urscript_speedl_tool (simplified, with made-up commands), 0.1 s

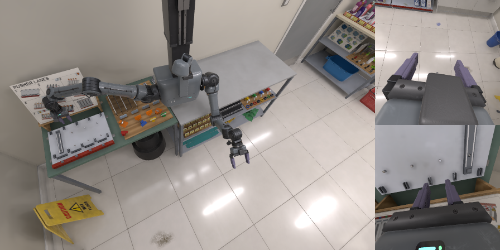R -857 1100 648, -6 100 -3, -87 -7 -49, 39. L 401 1078 329, 26 62 -74, -94 0 -33, 94. Base. Camera 2075, 4 87 50, 100 -4 0

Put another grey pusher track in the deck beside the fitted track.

right: speedl(in_tool([0.000, 0.000, 0.000, 0.00, 0.00, 0.00]), a=5)
right: rq_move(149)
left: speedl(in_tool([0.000, 0.000, 0.000, 0.00, 0.00, 0.00]), a=5)
left: rq_move(0)
set_base([-0.002, 0.028, 0.02])
